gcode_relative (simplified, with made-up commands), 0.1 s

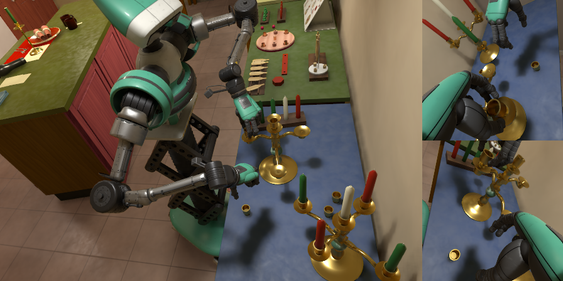R 322 -311 208, 0 0 -100, 49 87 0, 70, tips 15 4 125, 24 89 126, 6 89 125, -10 40 66, -21 39 59. L 315 -86 252, -2 3 -100, -61 80 3, 36, tips 15 -21 124, 24 -72 125, 6 -72 125, -10 -39 65, -21 -39 60. Base. Camera 503 -862 1022, -29 65 -70, 96 20 -22

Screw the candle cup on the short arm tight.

T2 G91 G1 X0.5 Y0.0 Z-0.1 A0.2 B-0.3 C11.7 S35.9
